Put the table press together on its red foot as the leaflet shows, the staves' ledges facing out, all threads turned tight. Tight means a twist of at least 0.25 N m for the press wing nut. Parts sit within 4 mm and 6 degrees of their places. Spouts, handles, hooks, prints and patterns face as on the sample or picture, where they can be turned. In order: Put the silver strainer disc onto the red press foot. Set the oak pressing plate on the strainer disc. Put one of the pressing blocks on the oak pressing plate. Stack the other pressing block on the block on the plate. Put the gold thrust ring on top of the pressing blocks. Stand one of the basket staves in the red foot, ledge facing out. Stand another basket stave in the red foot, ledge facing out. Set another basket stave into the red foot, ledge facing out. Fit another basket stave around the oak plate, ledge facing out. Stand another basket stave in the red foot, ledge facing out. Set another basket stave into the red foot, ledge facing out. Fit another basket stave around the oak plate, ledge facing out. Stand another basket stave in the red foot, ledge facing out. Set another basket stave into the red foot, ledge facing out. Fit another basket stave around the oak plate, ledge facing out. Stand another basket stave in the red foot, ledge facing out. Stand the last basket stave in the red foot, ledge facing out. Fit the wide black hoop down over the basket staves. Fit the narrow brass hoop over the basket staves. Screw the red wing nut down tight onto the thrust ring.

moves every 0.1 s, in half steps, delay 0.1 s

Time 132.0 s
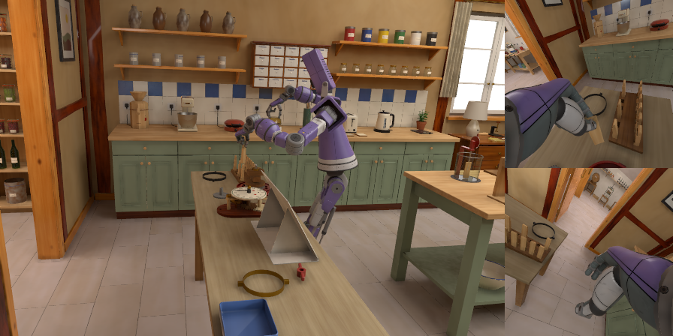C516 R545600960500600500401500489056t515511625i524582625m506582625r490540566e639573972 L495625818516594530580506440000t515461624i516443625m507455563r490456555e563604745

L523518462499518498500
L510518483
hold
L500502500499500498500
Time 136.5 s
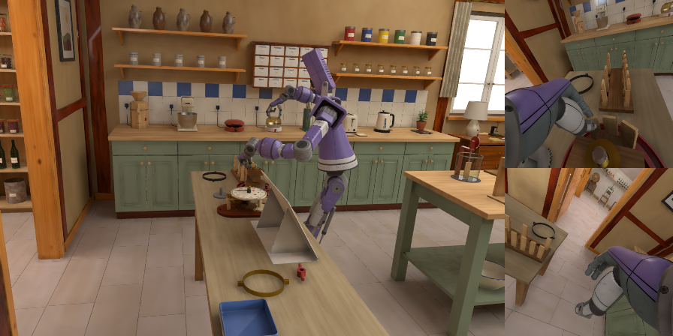C516 R545600960500600500401500489056t515511625i524582625m506582625r490540566e639573972 L501658808521594527570505429000t515463625i516441625m506455563r490456555e572613743

L500494500t500502500i499498500
L500482500t500504500i499496500
L499470504500502500500t500511500i499490500m500500502r500502504
L490466530495510504500t500514500i499487500m500501507r500501505
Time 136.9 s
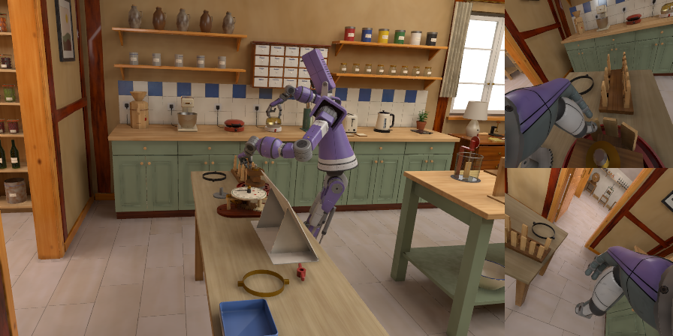C516 R545600960500600500401500489056t515511625i524582625m506582625r490540566e639573972 L501656808521594527570505429004t515466625i515438625m507455563r490456555e572612743

L482470561490520509500i500491500m500501505r500501505
L483480588485528513500r500501506
L488490597483530515500m500500505
L490498596484532517500m500500506r500501504
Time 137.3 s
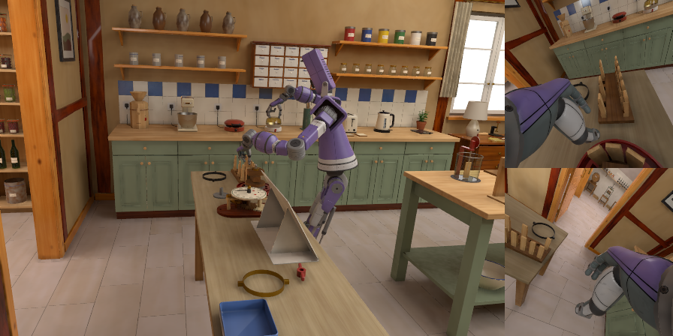C516 R545600960500600500401500489056t515511625i524582625m506582625r490540566e639573972 L498651821518597517558503419022t515478625i515428625m507456569r490458562e564613749

L491508586486532518500r500501503
L488516574489532520500
L486524562491532519500
L487536543492526517500
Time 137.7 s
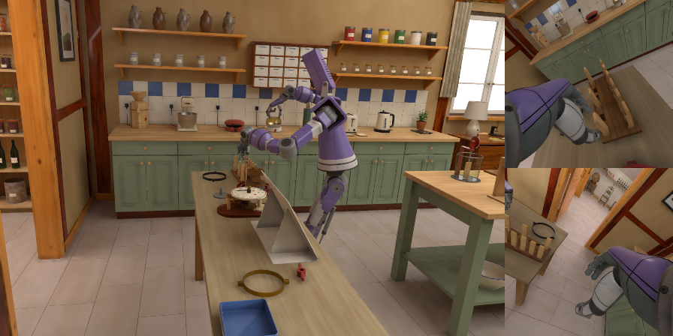C516 R545600960500600500401500489056t515511625i524582625m506582625r490540566e639573972 L495653838507600504537501407022t515479625i515428625m507456574r490460566e554615763

L491546526493518512500
L494548510498510507500
L499544502
L500528500
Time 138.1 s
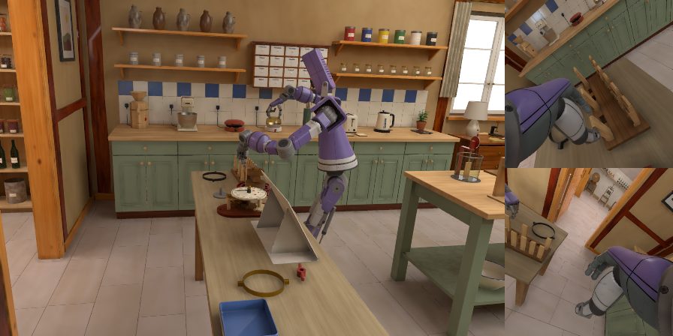C516 R545600960500600500401500489056t515511625i524582625m506582625r490540566e639573972 L493662842500600500526500403022t515479625i515428625m507456574r490460566e552617770

hold
L500500500
hold
Lt500496500i500503500
Lt500494500i500505500
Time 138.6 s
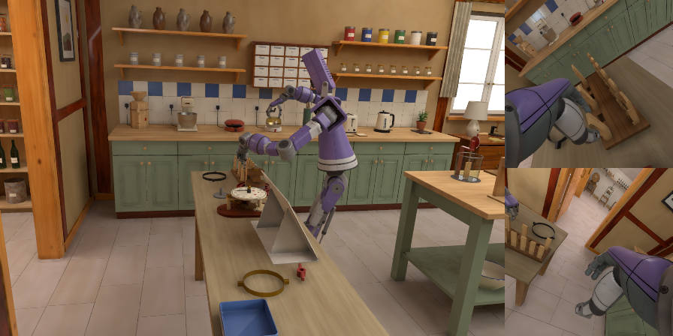C516 R545600960500600500401500489056t515511625i524582625m506582625r490540566e639573972 L493664842500600500526500403022t515479625i515428625m507456574r490460566e552619771

hold
Lt500495500i500505500
Lt500495500i500505500
Lt500495500i500505500
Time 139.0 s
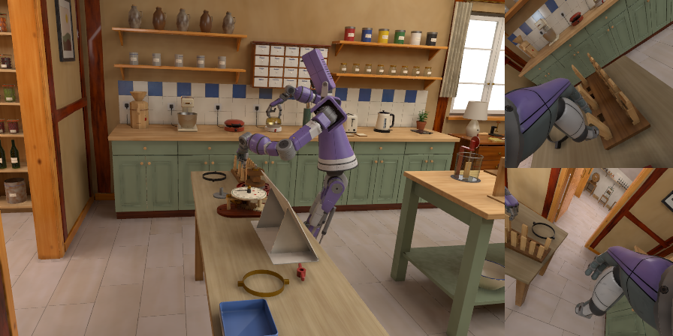C516 R545600960500600500401500489056t515511625i524582625m506582625r490540566e639573972 L493664842500600500526500403013t515473625i515433626m507456574r490460566e553619771

Lt500498499i500502499
Lt501493498i501507498m500500498r500500498
Lt501488496i502513496m500500497r500500497
Lt501485496i502514496
L500498500i502514496m500500497r500500497
L500484500m500500497r500500497
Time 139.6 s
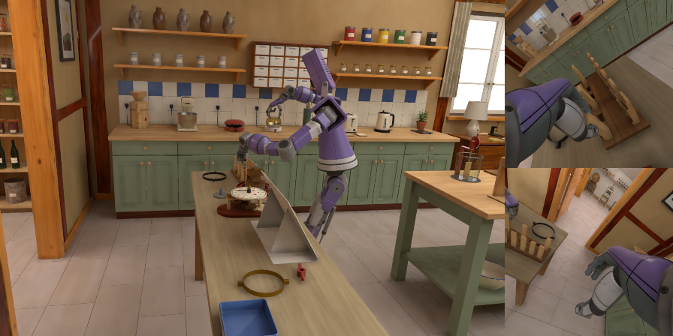C516 R545600960500600500401500489056t515511625i524582625m506582625r490540566e639573972 L493664842500600500526500403010t515471624i515435625m507456572r490460564e553619771

L499468496m500500497
L490460480m500500497r500500497
L482460459498502501500
L474454439t502486496m500500497r500499497
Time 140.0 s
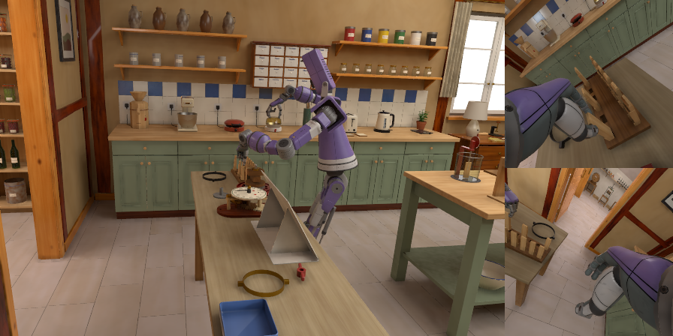C516 R545600960500600500401500489056t515511625i524582625m506582625r490540566e639573972 L493659841500600500526500403010t515471624i515435625m507456568r490460561e552617769

L472450423499502498500
L477446417499504498500m500500497r500499498
L485444417500504500500
L494442419m500499498r500499498
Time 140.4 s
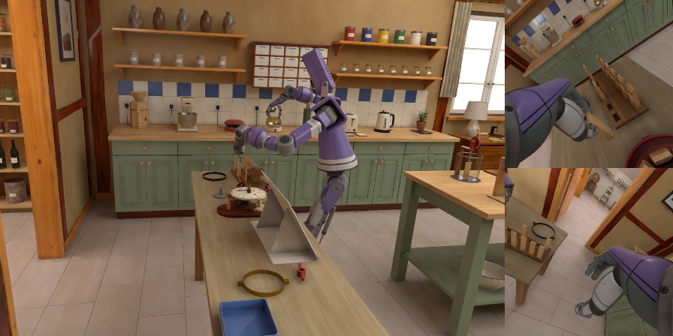C516 R545600960500600500401500489056t515511625i524582625m506582625r490540566e639573972 L487649826500600500524500403010t515471624i515435625m507456565r490459558e551611763

L504442418500502500500e514462453
L514442419499504498500
L522442417499504498500
L531452427
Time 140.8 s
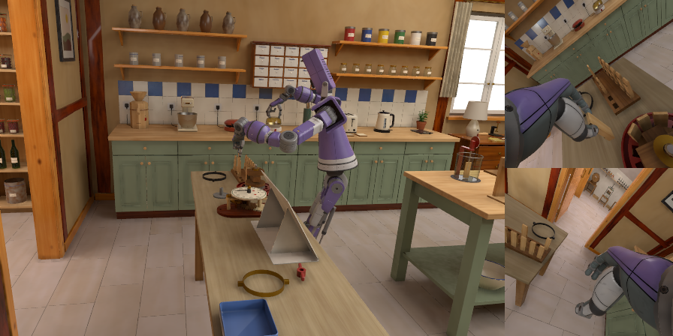C516 R545600960500600500401500489056t515511625i524582625m506582625r490540566e639573972 L488636808500600500522500402011t515471624i515435625m507455563r490458556e554603753

L537460433500502500500
L534478451
L524494468500502500500
L513502486
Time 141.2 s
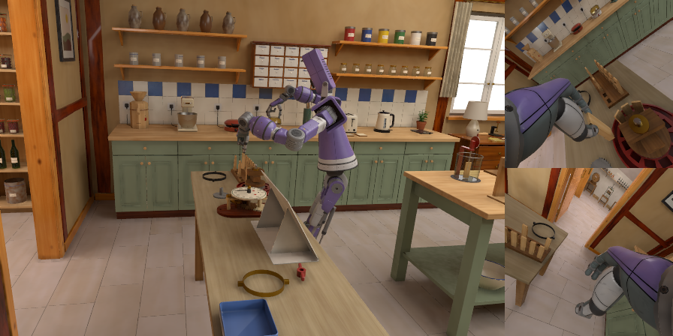C516 R545600960500600500401500489056t515511625i524582625m506582625r490540566e639573972 L495628795500600500520500402011t515471624i515435625m507455563r490458556e561598743

hold
hold
L499516498
L499536498502500499500
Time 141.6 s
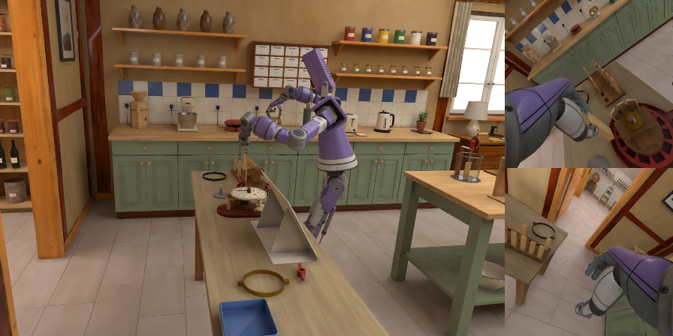C516 R545601960500600500401500489056t515511625i524582625m506582625r490540566e639573972 L496628793500600500520500402011t515471624i515435625m507455563r490458556e563598742

L501560498502500501500
L501576498502498501500
L501588498
L500582500
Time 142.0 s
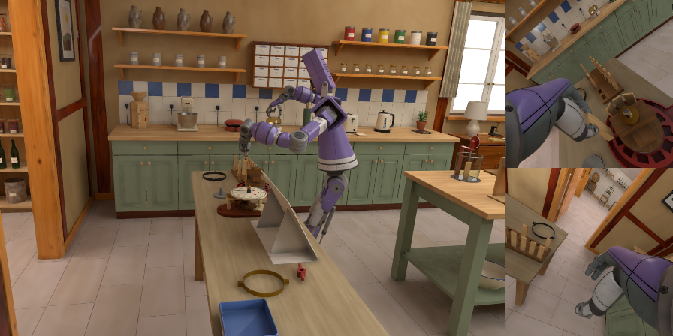C516 R545600960500600500401500489056t515511625i524582625m506582625r490540566e639573972 L497639792500600501520501402011t515471624i515435625m507455563r490458556e566602742

L500568500
L500546500
L500524500501500502500
hold
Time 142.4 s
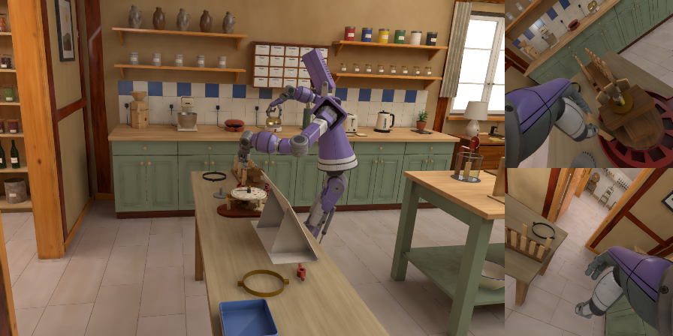C516 R545600960500600500401500489056t515511625i524582625m506582625r490540566e639573972 L496653792500600502521502402011t515471624i515435625m507455563r490458556e567607743

hold
hold
hold
L500500500
L500502500
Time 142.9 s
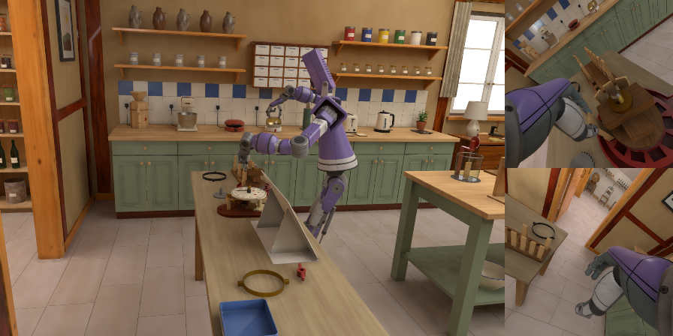C516 R545600960500600500401500489056t515511625i524582625m506582625r490540566e639573972 L497654792499600502520502402011t515471624i515435625m507455563r490458556e568608743

L500504500
L500506500
L500506500
L500504500
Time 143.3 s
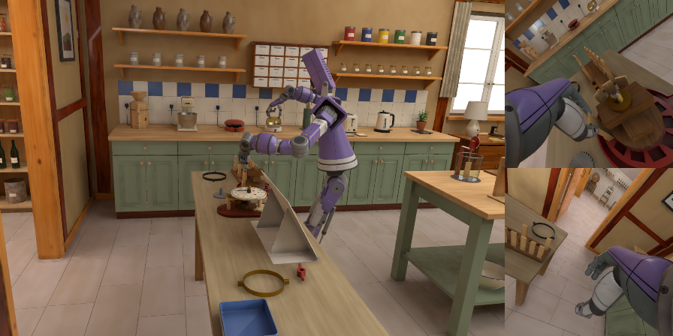C516 R545600960500600500401500489056t515511625i524582625m506582625r490540566e639573972 L497655792499600502520502402011t515471624i515435625m507455563r490458556e568608743

L500504500
L500504500
L500506500
L500506500
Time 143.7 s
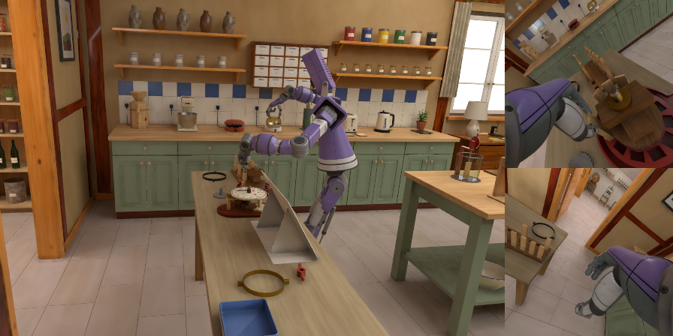C516 R545600960500600500401500489056t515511625i524582625m506582625r490540566e639573972 L496656792499600502520502402011t515471624i515435625m507455563r490458556e568608744

L501508502
L501510502
L500510500
L499510498
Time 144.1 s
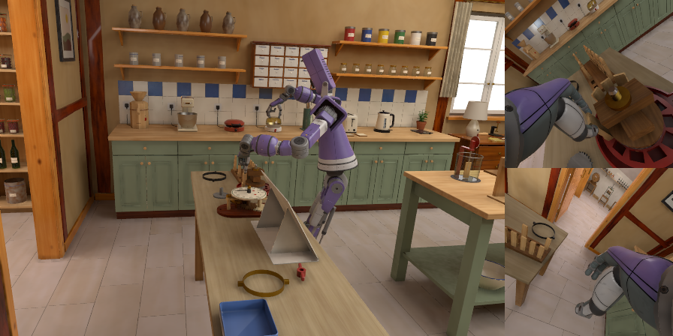C516 R545600960500600500401500489056t515511625i524582625m506582625r490540566e639573972 L497658793499600502520502402011t515471624i515435625m507455563r490458556e568609744

hold
L500502500
hold
L500500500
hold
Rt500498500i499504501m500496499
Rt500491501i496511502m499482490
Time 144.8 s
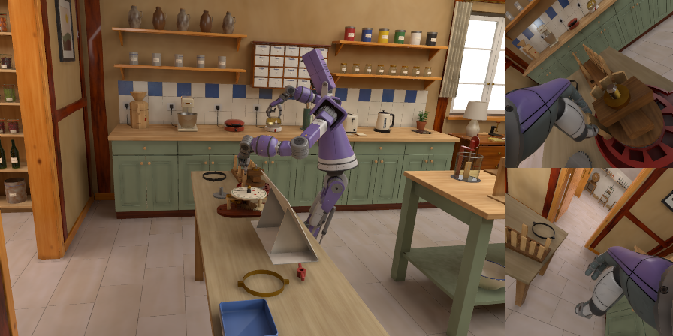C516 R545600960500600500401500489056t515511625i524582625m506582625r490540566e639573972 L496659792499600502520502402011t515471624i515435625m507455563r490458556e568609744

Rt500483500i494519500m499468472
Rt500480499i494518498m500467460
Rt501485498i495512497m502480461
hold
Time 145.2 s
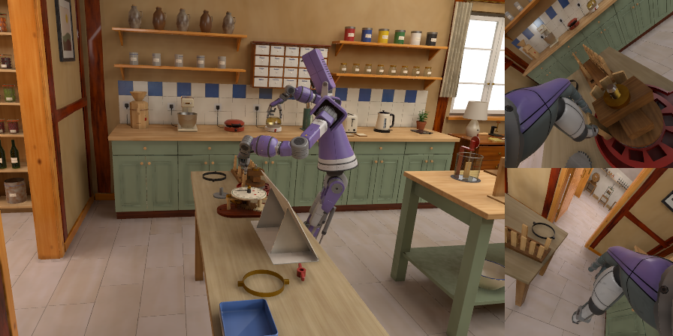C516 R545600960500600500401500489065t515496625i518600626m505551599r490540566e639573972 L496659792499600502520502402011t515471624i515435625m507455563r490458556e568609744

Rt500497499i498502499m500499490
Rm500500497
R498500499t499502501i499497501 Lt500490497i501511497m500500499r500499500
R488502489t500508501i500493501m500500499 L500498500t500497499i500504499m500500499r500499500
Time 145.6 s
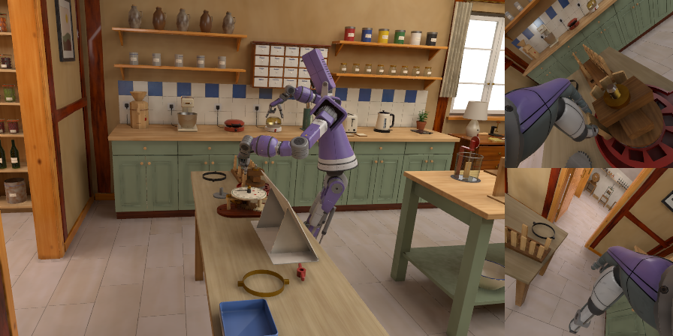C516 R545600960500600500401500489071t515488623i515605624m506544575r490540566e639573972 L496659792499600502520502402011t515471624i515435625m507455563r490458556e568609744

R475506476t500513501i500488501 Lt500501500i500499500m500500501r500501500
R456516461498500501500t500513501i500488501 L500498500t500501500m500500501r500501500
R440530450494498502500t500510501i500488500 L500498500t500501500i500498500
R432544444492498500500i500488500 Lt500502500i500498500
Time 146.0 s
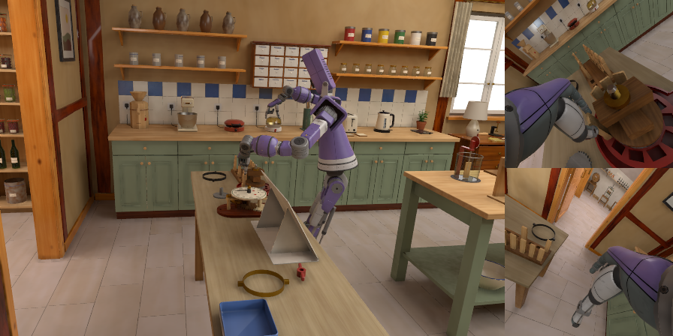C516 R540602956500600500401500489055t515499625i515593626m506544575r490540566e634572973 L497659792499600502520502402013t515472624i515433625m507455564r490458556e568609744

R430554445492498500500t500502498i500490500 L498496501t500506500i500495500m500500501r500500502
R433560446490496501500t500507499i500489500 L500484500m500501505r500501505
R437562447490496501500t500509500i500488500 L501470498t500504500i500497500m500502507r500501505e499482490
R437564445488496501500t500510500i500488500 L503452487500490500500m499501507r500501506
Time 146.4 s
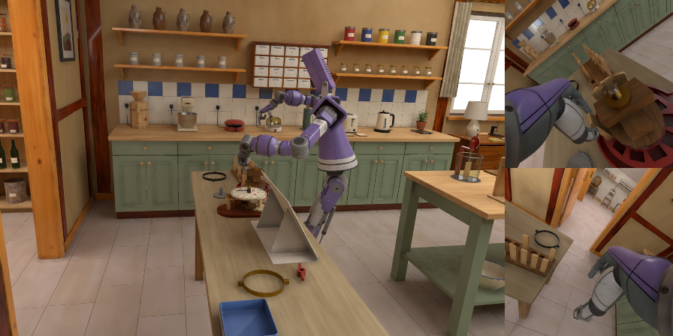C516 R526612944500600494401500487041t515506625i515580626m506544575r490540566e620573973 L496657792499600502520502402020t515477624i515429625m507455565r490458558e568609744

R435564446488496503500t500510500i500488500 L505442474499480498500m499500506r500501505
R434562444488496503500t500509500i500494500 L505430459500470500500r500501505
R434560444490496501500t500510500i500496500e426516479 L505424451500466500500
R434558444490496501500t500511500 L506422448500462500500
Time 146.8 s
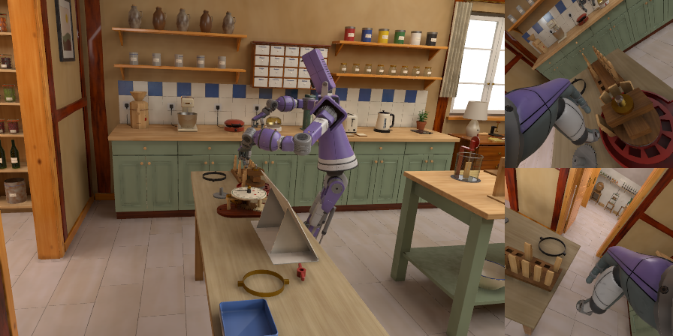C516 R512626932500599485401498484022t515518625i515566626m506544574r490540566e605576971 L497646787499600501533501406021t515478624i515428625m506457573r490460564e571602738

R434556442488496501500t500502499i500495499 L507424450499462498500
R433558440488496501500t500506498i501491497m500500498r500500498 L511424451500462500500
R433552440490496501500t500503500i500500499m500499500r500499500 L517426456500464500500
R433552438490496501500t500506499i500498499m500500499r500500499 L523426458500464500500
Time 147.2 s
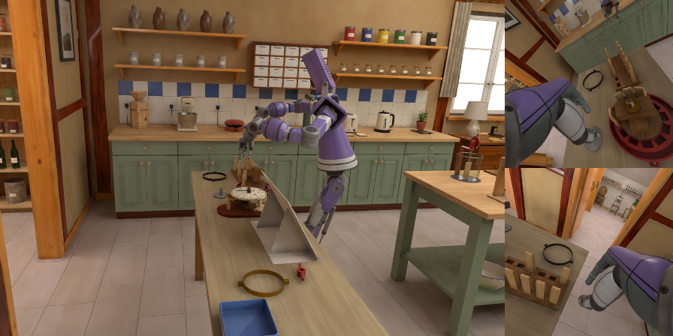C516 R498638919501597477402497481012t515525624i516561625m506544574r490540566e589581965 L499629777499600500557501418021t515478624i515428625m506457574r490460566e579591730

R433552440490496501500t501509499i501495499m500500497r500500498 L526428461499464498500
R435556439490494501500t501512497i502489497m500500497r500500497 L533428462499462498500
R441554446490496501500t500498501i499505502m500500501r500500501e441538438 L536432467501464498500
R455558459492496500500 L541434470501464498500
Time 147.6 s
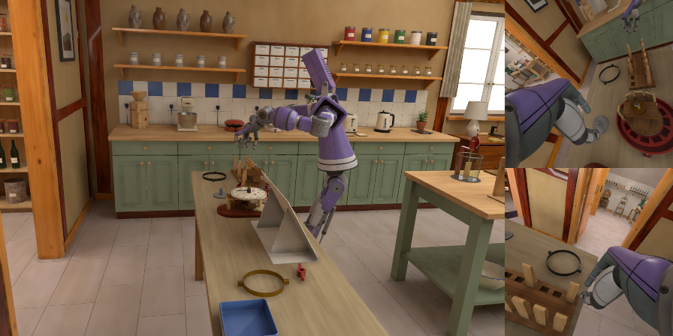C516 R484649906503595470403496478000t516535623i517555623m506544571r490540563e574590953 L504614768499600500577500436021t515478624i515428625m506457574r490460566e590574724

R473556479494498502500r500500503 L540442474501466498500e561416502
R490548493 L532458483500474500500e547448503
R498540499i500501500 L522472490500482500500e532468503
R498520501 L511486495e515484502
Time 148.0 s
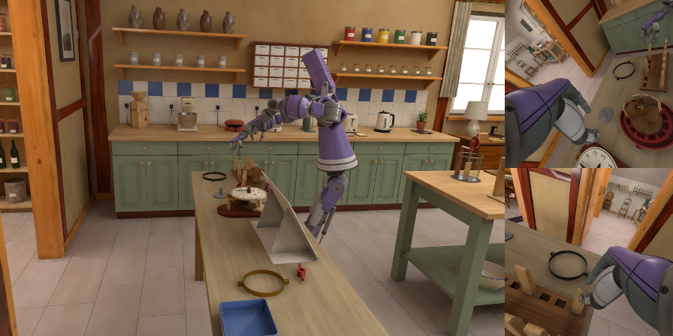C516 R478661900503594465403495476009t515529624i515564626m506544574r490540566e568598944 L512602763500600500590500456021t515478624i515428625m506457574r490460566e602557724

Le502494501
R498500501
hold
hold
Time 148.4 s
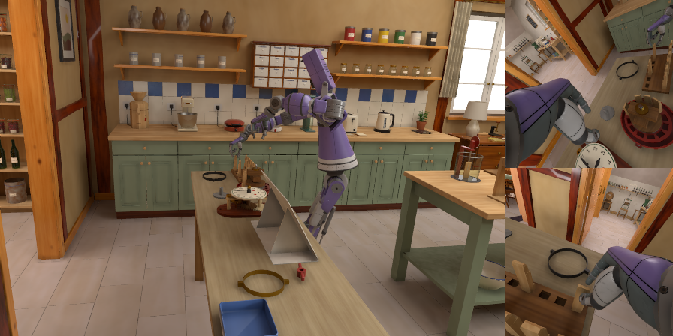C516 R478663900503594465403494476010t515529624i515564626m506544574r490540566e568599943 L514601762500600500591500459021t515478624i515428625m506457574r490460566e604555724

R503498503
R504498505
R503500503
hold
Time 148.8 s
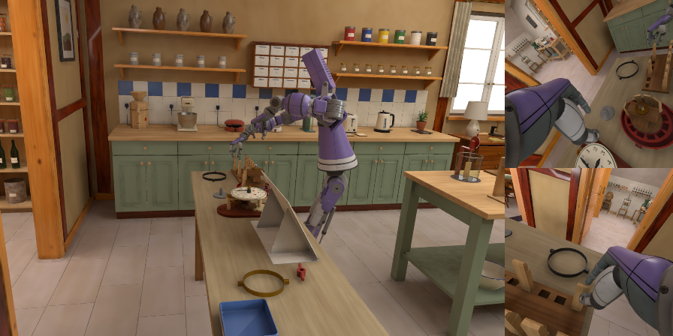C516 R478663901503594465403494476010t515529624i515564626m506544574r490540566e568599943 L514601762500600500591500459021t515478624i515428625m506457574r490460566e604555724

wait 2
Rt500505500i501494500
hold
Rt500505500
Rt499505500i500494500
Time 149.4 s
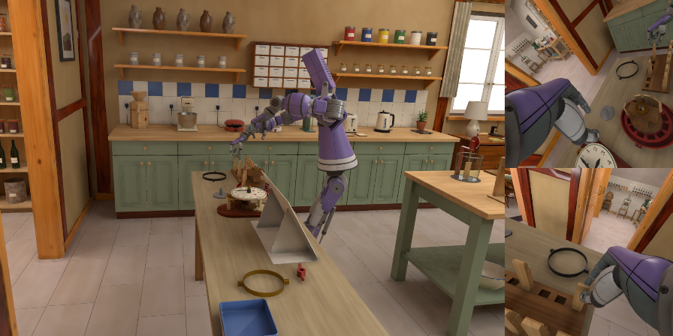C516 R478663901503594465403494476003t515533624i516559626m506544574r490540566e568599944 L514601762500600500591500459021t515478624i515428625m506457574r490460566e604555724

Ri500495500
Rt500505500i501494500
Rt501503499i501495498
Rt501508497i501491496m500500498r500500498
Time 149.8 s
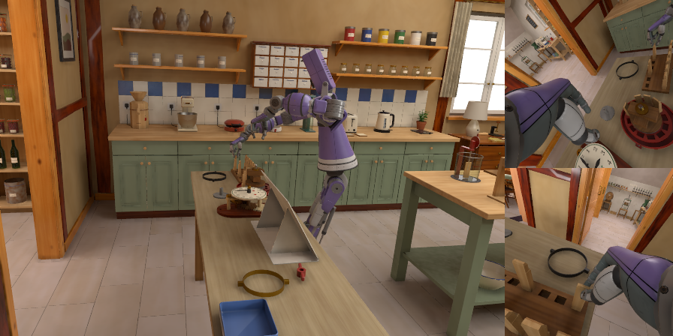C516 R478663901503594465403494476000t515535625i516556627m506544574r490540566e568599944 L514601762500600500591500459021t515478624i515428625m506457574r490460566e604555724

Rt501512495i502487494m500500497r500500497
Rt501513495i502488495m500500497
R500490500t501513496m500500497r500500497
R500474500m500500497r500500497
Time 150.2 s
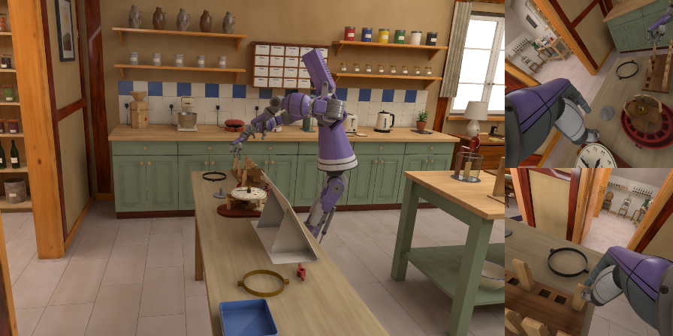C516 R478663901503594465403494476000t515536624i516555625m506544571r490540563e568599944 L514601763500600500591500459021t515478624i515428625m506457574r490460566e604555724

R501460489500506500500m500500497
R501454468500514500500m500500497r500500497
R501442452500522500500
R500426442500528500500m500500497r500501497 L499500498
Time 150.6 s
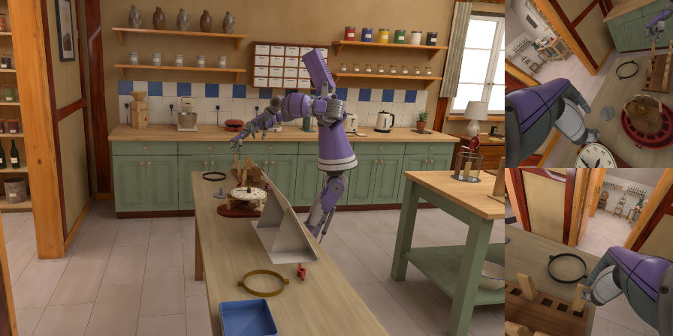C516 R478655897500594466402494483000t515536624i516555625m506544567r490540560e568594946 L514600763500600500591500459021t515478624i515428625m506457574r490460566e604555724

R501416437500530500500
R506418434498528499500
R513424430498526499500t502512496m500501497r500501498e479466485
R519428422500524500500e475466476
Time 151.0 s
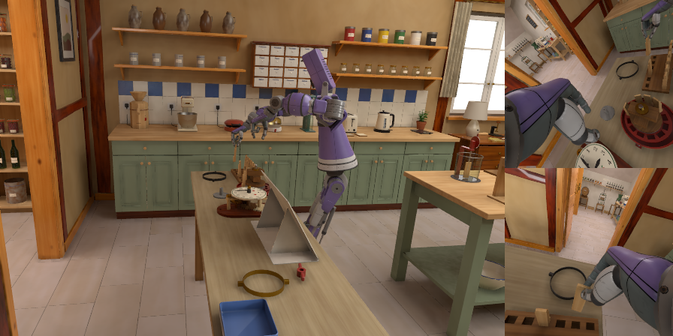C516 R479638883494594466400494503000t515536624i516555625m507544565r490541558e566585946 L514600762500600500591500459021t515478624i515428625m506457574r490460566e604555724

R523438419500522500500e472472468
R526446422499518498500r500502499
R525462433499514498500
R519474449500512500500
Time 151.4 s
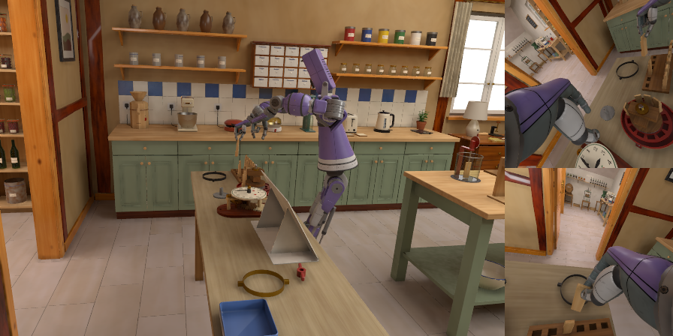C516 R484626867489594467402494517000t515536624i516555625m507545563r490543556e560579940 L514600762500600500591500459021t515478624i515428625m506457574r490460566e604555724

R512486470499508498500
hold
hold
R501502502500500500500
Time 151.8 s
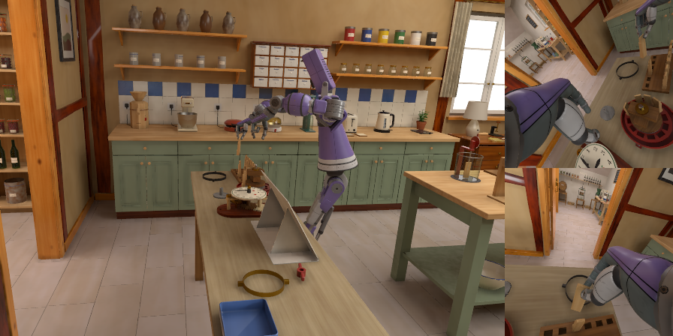C516 R486623862488594468403495522000t515536624i516555625m507545563r490544555e557578935 L514600762500600500591500459021t515478624i515428625m506457574r490460566e604555724

hold
R500500500
B499501500
B498506500
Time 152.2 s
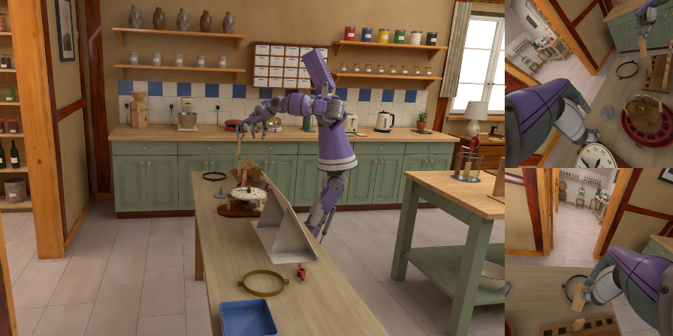C516 R486623862488594468403495522000t515536624i516555625m507545563r490544555e557578935 L514600762500600500591500459021t515478624i515428625m506457574r490460566e604555724

B496512500
B493518500
B491524500
B489529500
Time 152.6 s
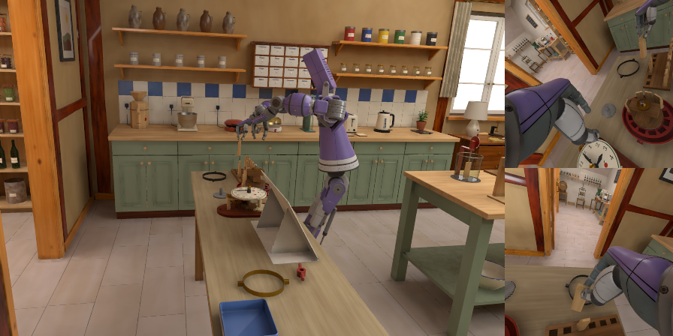C516 R487623856488594468403495522000t515536624i516555625m507545563r490544555e558578931 L515600757500600500591500459021t515478624i515428625m506457574r490460566e605555720

B488532500
B486535500
B486537501
B486536501
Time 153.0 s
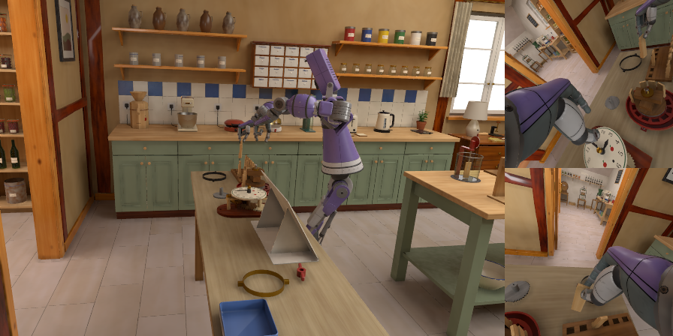C516 R490623842488594468403495522000t515536624i516555625m507545563r490544555e561578917 L518600742500600500591500459021t515478624i515428625m506457574r490460566e608555706

B487536500
B488533500
B489530500
B490525500
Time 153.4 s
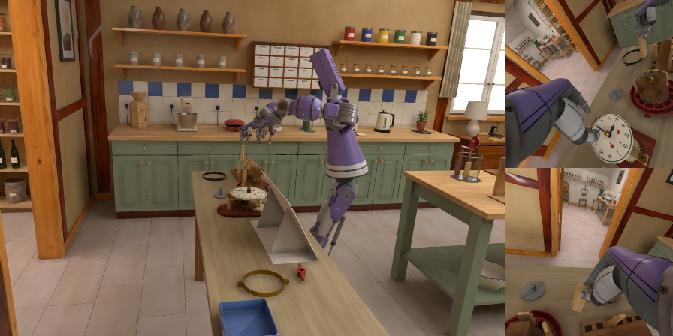C516 R493623826488594468403495522000t515536624i516555625m507545563r490544555e564578902 L521601727500600500591500459021t515478624i515428625m506457574r490460566e611555690

B492520500
B494514500
B497508500
hold
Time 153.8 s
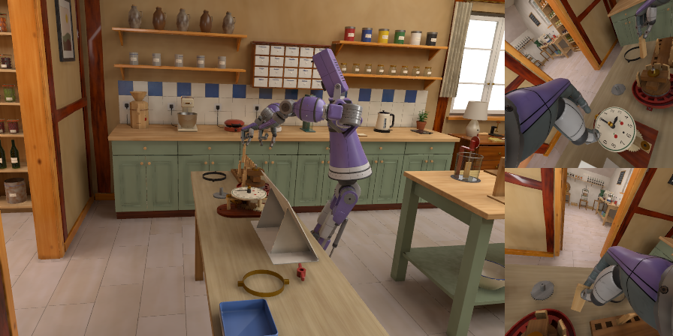C516 R495623818488594468403495522000t515536624i516555625m507545563r490544555e567578892 L523601718500600500591500459021t515478624i515428625m506457574r490460566e613555681

hold
hold
hold
hold
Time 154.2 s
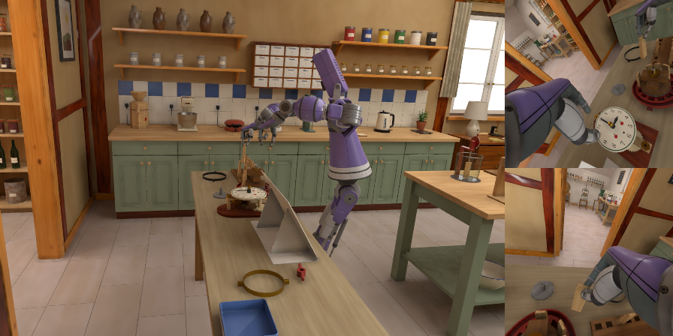C516 R495623818488594468403495522000t515536624i516555625m507545563r490544555e567578892 L523600719500600500591500459021t515478624i515428625m506457574r490460566e613555680

hold
Rt503513496i502489496
hold
hold
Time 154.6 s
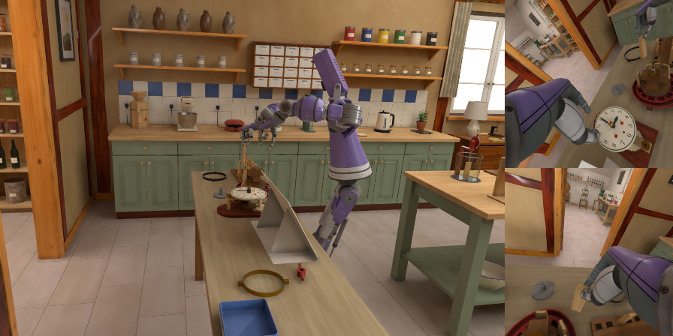C516 R495623818488594468403495522000t515536624i516555625m507545563r490544555e567578892 L523600718500600500591500459021t515478624i515428625m506457574r490460566e613555680

hold
R500500485
R501500466500504500500
R507508444500512500500
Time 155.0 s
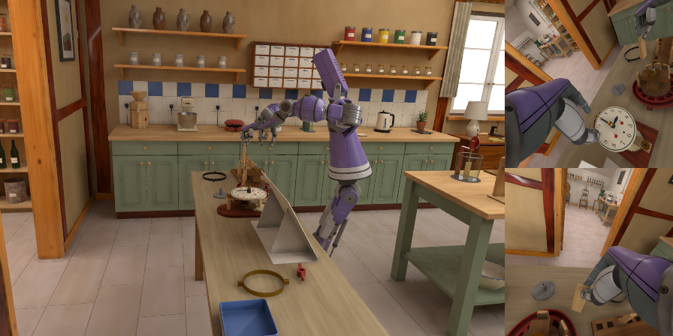C516 R495623816488594468403495522000t516536624i516555626m507545563r490544555e566578891 L523600718500600500591500459021t515478624i515428625m506457574r490460566e613555680

R513516436500520500500
R511522445500518500500
R508520462500514500500
R503514482
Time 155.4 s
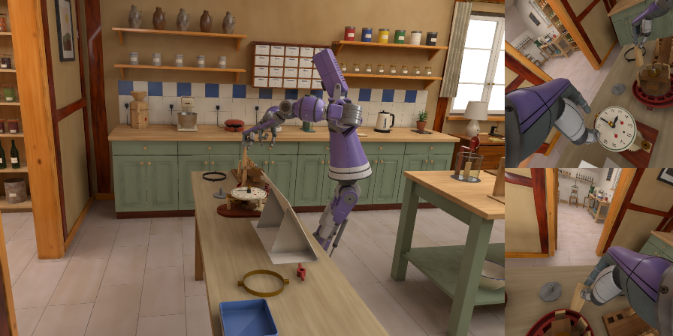C516 R497626804484594469406495534000t516536624i516555626m507545563r490544555e561580880 L523601718500600500591500459021t515478624i515428625m506457574r490460566e613555680

hold
hold
hold
R502512506499502498500e501500504
